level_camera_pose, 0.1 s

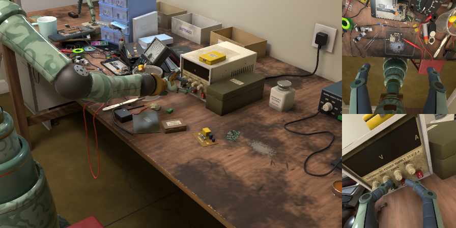R 60 571 1186, 76 28 58, 47 39 -79, 18, tips 0 -14 96, 0 14 97. L -264 391 1313, -3 100 -2, 60 0 -80, 83, tips 0 50 96, 0 -49 97. Camera 625, 1 50 87, 100 -1 0
R515643546576528558547539421018t500500500i500500500 L434598578497600498560500420083t500500500i500500500

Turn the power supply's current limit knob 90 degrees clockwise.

R517644548576528558547539421018i500500499
